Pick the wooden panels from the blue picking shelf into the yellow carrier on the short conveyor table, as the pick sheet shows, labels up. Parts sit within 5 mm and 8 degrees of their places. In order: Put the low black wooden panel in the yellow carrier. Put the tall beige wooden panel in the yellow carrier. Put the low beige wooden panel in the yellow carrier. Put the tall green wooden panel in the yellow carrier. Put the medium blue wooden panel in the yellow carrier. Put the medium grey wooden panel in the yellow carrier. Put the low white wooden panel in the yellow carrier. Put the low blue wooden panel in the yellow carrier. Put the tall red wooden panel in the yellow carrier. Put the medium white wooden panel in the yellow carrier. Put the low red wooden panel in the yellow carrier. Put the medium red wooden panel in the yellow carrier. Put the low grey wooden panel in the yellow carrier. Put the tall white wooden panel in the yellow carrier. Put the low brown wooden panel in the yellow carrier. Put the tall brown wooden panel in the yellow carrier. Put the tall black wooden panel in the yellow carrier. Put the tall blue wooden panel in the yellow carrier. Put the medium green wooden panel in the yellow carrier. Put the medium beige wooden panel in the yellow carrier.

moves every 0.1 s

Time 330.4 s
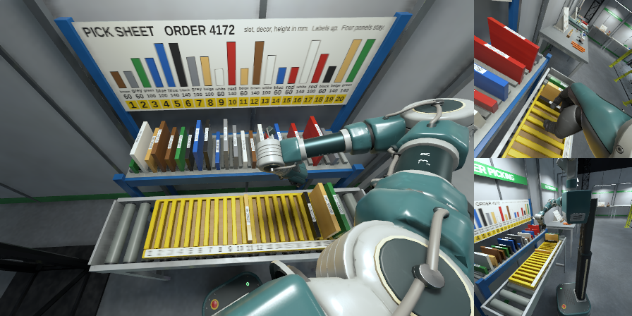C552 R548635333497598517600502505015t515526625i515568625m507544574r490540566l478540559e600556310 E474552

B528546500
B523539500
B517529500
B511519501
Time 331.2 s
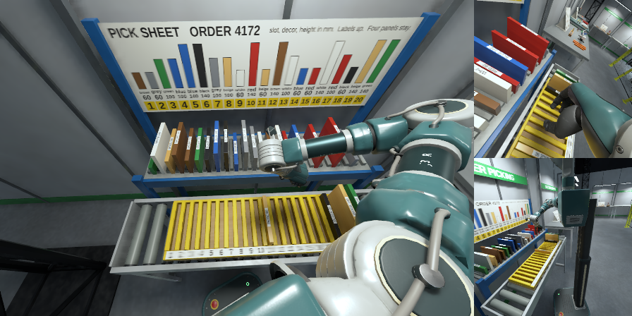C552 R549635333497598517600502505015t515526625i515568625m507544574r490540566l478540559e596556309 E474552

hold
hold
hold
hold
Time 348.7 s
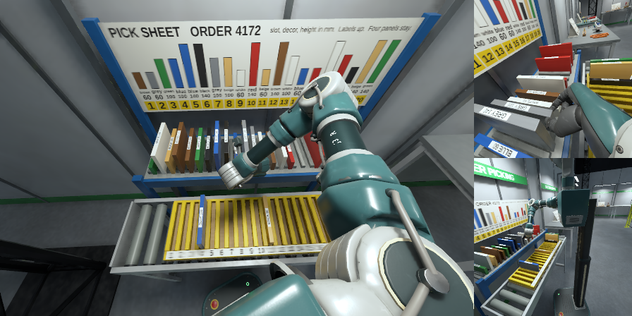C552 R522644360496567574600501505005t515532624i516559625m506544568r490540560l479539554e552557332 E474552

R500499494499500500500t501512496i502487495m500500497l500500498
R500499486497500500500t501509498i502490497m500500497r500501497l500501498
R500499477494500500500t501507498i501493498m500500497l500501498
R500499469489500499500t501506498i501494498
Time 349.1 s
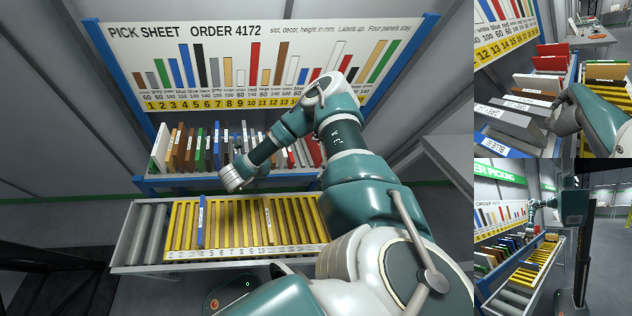C552 R522644354495571570600502505006t516531624i516559625m506544564r490541557l479540552e553556332 E474552

R501498466485500499500m500501498r500502499l500501499
R501498465483500499500i501494498m500501500l500501500
R501499467483500500500t500510497i501491497
R501499469484500500500t501516496i502485495
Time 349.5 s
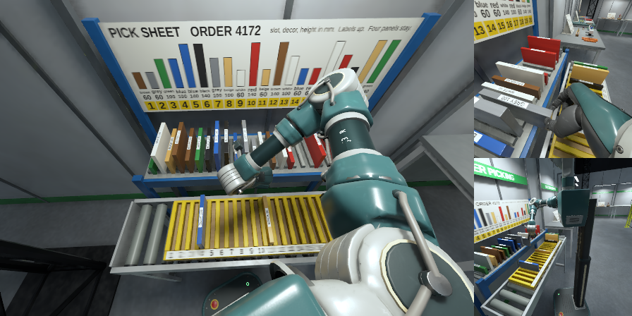C552 R522644341496585552600502505006t516531624i516559625m506545564r490542557l478541551e557555331 E474552

R501499474487500499500t501519494i503482493
R500499481490500499500m500500499
R499499488494500499500t501517495i503483494r499501499
R500499493497500500500t501515496i503485495l500500499
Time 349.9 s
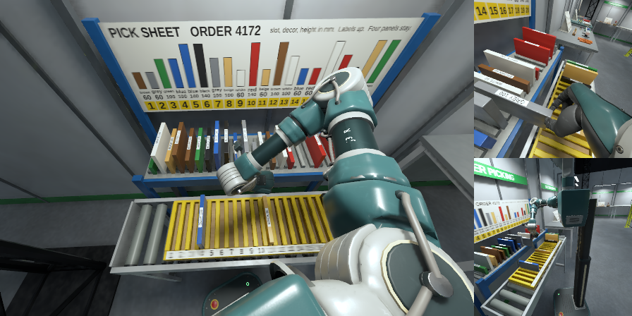C552 R523643334497591541600501505006t516531624i516559625m507545563r490543556l478542551e559554331 E474552

R500500497t501513496i502487495
Rt500510497i501489496
Rt500507498i500492498
Rt500506498i501494498l501500501
Rt500506499m500500501r500500501
Rt500505499i501495499m500499502r500499502l501500502
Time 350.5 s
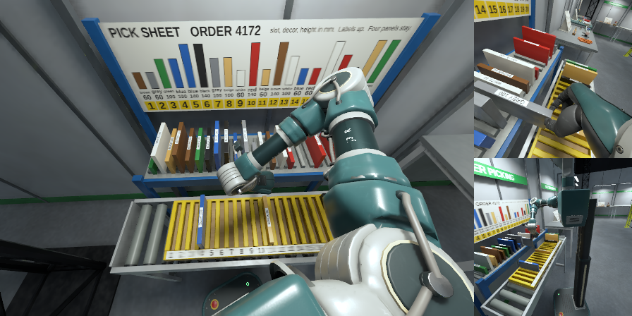C552 R523644334496591541600502505007t515530624i516559625m507545563r490543556l478542551e559554331 E474552

R500501498t501507498i501494498
Rt501509498i501492498
Rt501507498i501493498r500500499
Rr500500499
hold
Rt500505499i500495499
Rt500502500i500498500
Rt500499500i500501500
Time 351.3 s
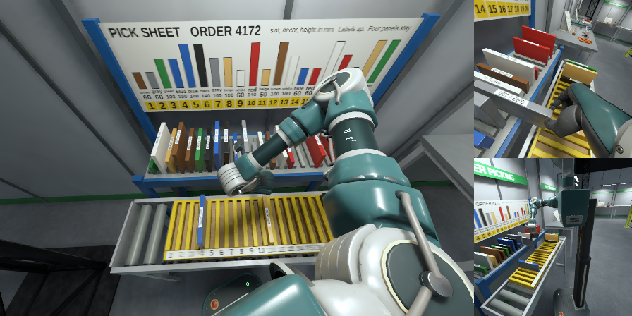C552 R523644333496591541600502505007t515530624i515560626m507544565r490542557l478541552e559554331 E474552

Rt500499500
Rt500498500i500502500
Rt500498500i500503500
Rt500496500i499504500
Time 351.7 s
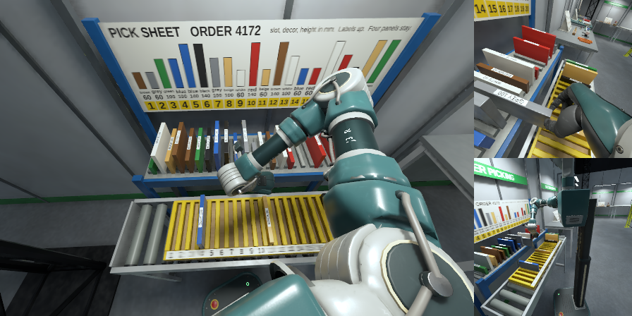C552 R523644333496591541600502505010t515528624i516562626m507544565r490542557l478541552e559554331 E474552

Rt500497500i499505500m500500501r500500501l500499501
Rt500499500m500501503r500500502
Rm500500504r500498506l501497503
R499499499m500500504l501498503
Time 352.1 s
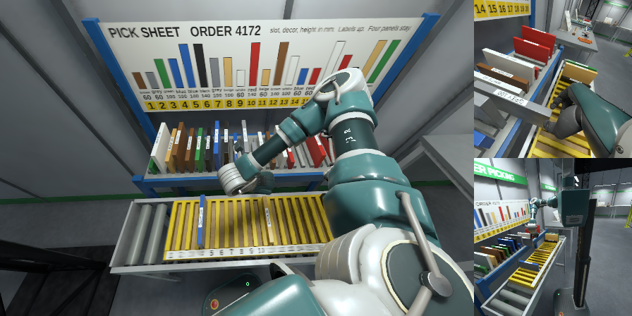C552 R523644333496591541600502505015t515526624i515567626m507545567r490542560l478540554e559554331 E474552

Rm500500504r500500504l501498503
R499499501499500500500m500500502r500500502l500500502
R499499511495500500500m500500502r500500502l500500502
R498500524491500500500m499500502r500500502
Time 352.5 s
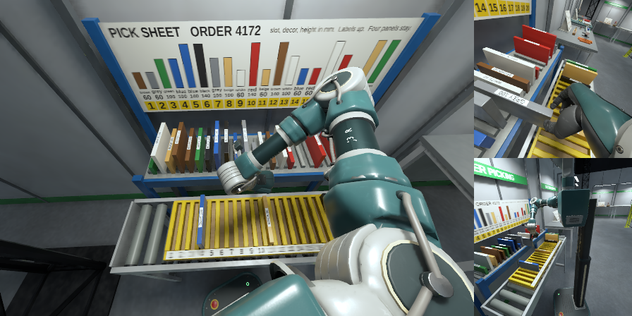C552 R523644335496592538600502505014t515526624i515567626m507544571r490541564l479538557e560553331 E474552

R498500535489500499500r500500502l500500502
R498500539490500499500m500500502e509501498
R498500537493500500500m500500502
R499501532496500500500
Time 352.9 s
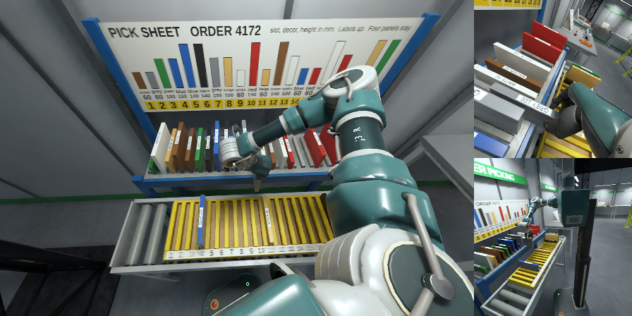C552 R522644350497597525600502504014t515526624i515567626m506544573r490541566l478538559e563552330 E474552

R498499524498500500500
R498499516499499500500m500500501
R499499508
R500499502500500500500
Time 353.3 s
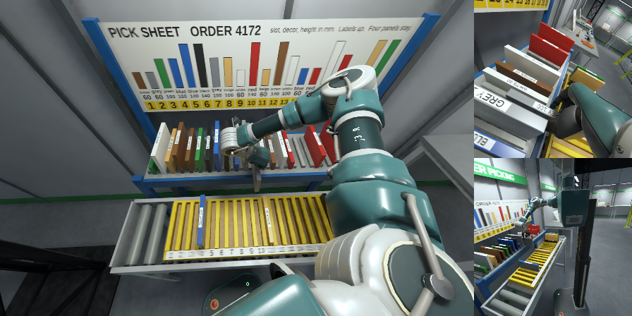C552 R522644357497597523600502505014t515526624i515567626m506544574r490541566l478538559e562552330 E474552

hold
hold
hold
Rt500505500i501493500
hold
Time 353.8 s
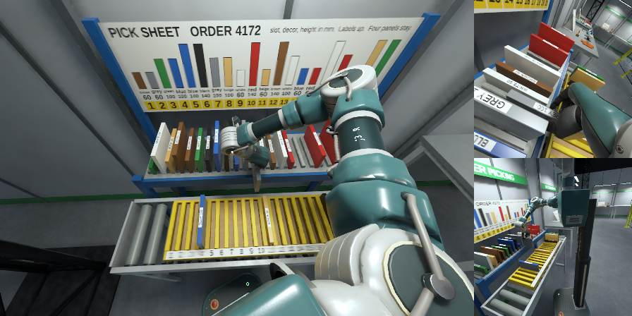C552 R522644358497597523600502505011t515528624i515564626m506544574r490541566l478538559e562552330 E474552

Rt500505500i501493500
Rt500504500i501493500
Rt500501500i500497499
R499500499t501516495i502483494m500500498r500500499l501501499
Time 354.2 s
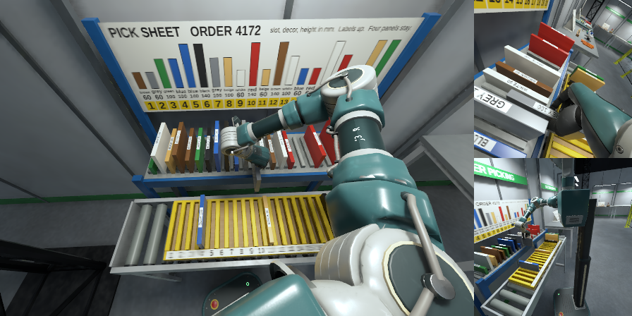C552 R522644358497597523600502505007t515530625i516560626m506544574r490541566l478538559e562552330 E474552

Rt503531487i505471485m500500497r500500497l501501498
Rt505540480i508463478l501501497
R500493497m500500497r500500497
R500481496i508462478m500500497r500500497l501500498
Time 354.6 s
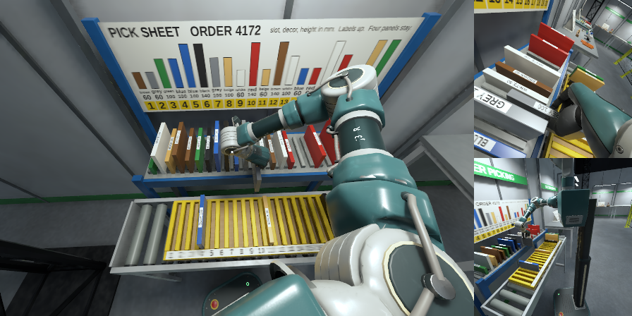C552 R522643357497597523600502505004t515532624i516558625m506544571r490541563l479540556e562552330 E474552

R500473486500500500500m500500497l500500498
R501473470499500500500m500500497r500500497l500500498
R501481455497500499500
R502489447497500499500m500500497r500501497l500501498e507497497
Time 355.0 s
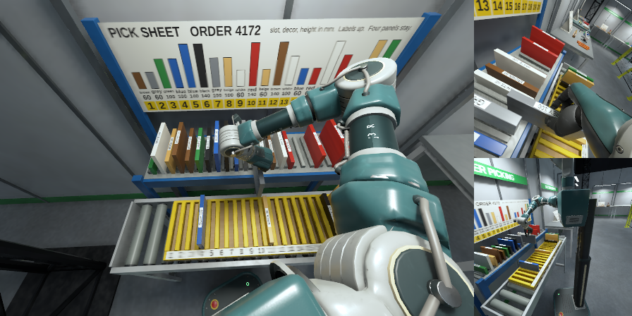C552 R522634345498598520600502505004t515533624i516559626m506544568r490541560l479540554e567548328 E474552

R500497444497500499500e500501500
R498502443496500499500e494506502
R489509448496500499500i509461477m500500497r500501498l500501498e482511507
R478521456497500499500
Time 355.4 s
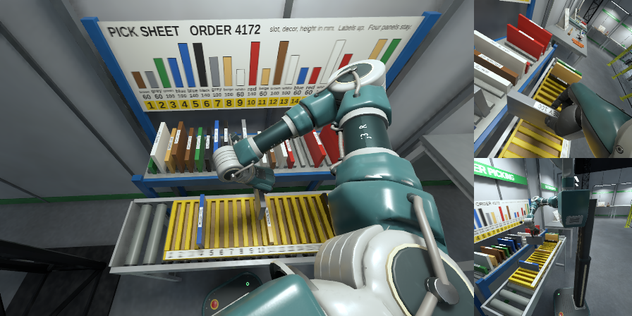C552 R520636324498599516600501505004t515533624i516559626m507544565r490542557l478541552e563550330 E474552

R468529467498500500500
R463535473498500500500m500501499r499501499
R463535477498500500500
R465533479
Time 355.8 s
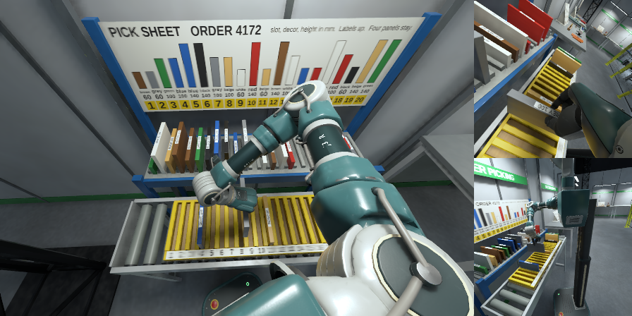C552 R506650313499599514600500505004t515533624i516559626m507545563r490543556l478541551e544562333 E474552

R469529481
R473525484499500501500
R479520487
R484514490
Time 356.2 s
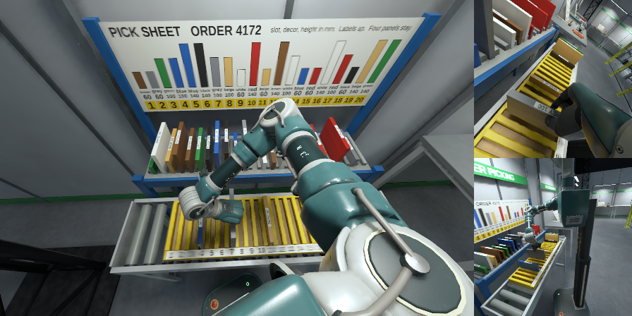C552 R496660307499599513600500504004t515533624i516559626m507545563r489543556l478541551e531572331 E474552

R490508493
hold
hold
hold
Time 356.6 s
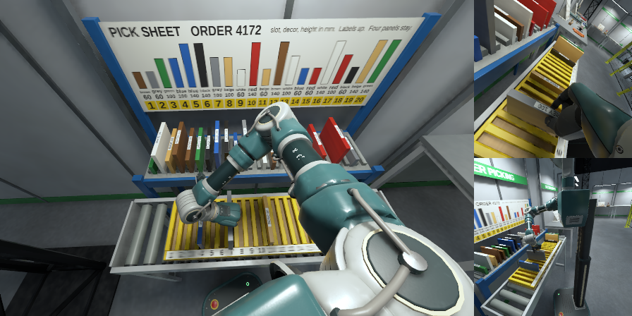C552 R495662306499599512600501504004t515533624i516559626m507545563r489543556l478541551e528574330 E474552

R499499499
hold
R500503499500500499500
R501506499500501497500
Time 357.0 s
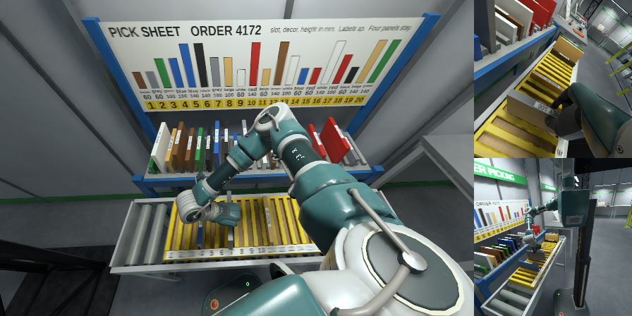C552 R495663307500599512600500504004t515533624i516559626m507545563r489543556l478541551e528574330 E474552

R501506498
R501505498
R501507499501500499500
R500511499e495504498
